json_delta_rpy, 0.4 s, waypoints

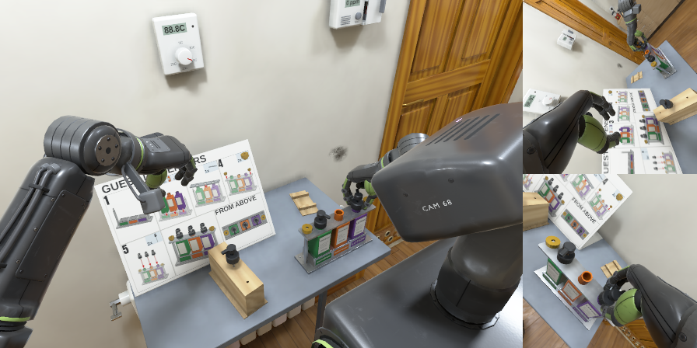R 403 -234 1050, -1 1 -100, 96 27 -1, 23, tips 14 28 123, 24 66 125, 6 67 124, -10 42 56, -22 42 51. L 442 222 1268, 43 1 -90, -30 94 -14, 31, tips 15 -24 124, 24 -70 125, 6 -70 125, -10 -40 66, -21 -39 60. Base. Camera -63 295 1625, 73 -37 -58, -48 -87 -4

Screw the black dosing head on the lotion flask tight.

{"right": {"position": {"x": 0.8, "y": 1.9, "z": -2.3}, "rotation": {"roll": -0.6, "pitch": 0.1, "yaw": -44.3}, "grip": 0.09, "thumb": {"thumb_x": 3.2, "thumb_y": 11.9, "thumb_z": -3.0}, "index": {"index_x": -1.1, "index_y": -5.0, "index_z": -1.0}, "middle": {"middle_x": 0.0, "middle_y": -6.1, "middle_z": -1.1}, "ring": {"ring_x": -1.0, "ring_y": 2.0, "ring_z": -1.0}, "little": {"little_x": 0.6, "little_y": -0.7, "little_z": 0.4}}, "left": {"position": {"x": 0.3, "y": 0.0, "z": -0.1}, "grip": 0.33, "thumb": {"thumb_x": -0.2, "thumb_y": 0.2, "thumb_z": 0.0}, "index": {"index_x": -0.7, "index_y": 0.3, "index_z": 0.2}, "middle": {"middle_x": 0.0, "middle_y": 0.2, "middle_z": -0.1}, "ring": {"ring_x": 0.0, "ring_y": 0.1, "ring_z": 0.0}, "little": {"little_x": 0.0, "little_y": -0.8, "little_z": -0.7}}, "base": {"forward": -0.1, "left": -0.1, "turn_left": 0.0}}
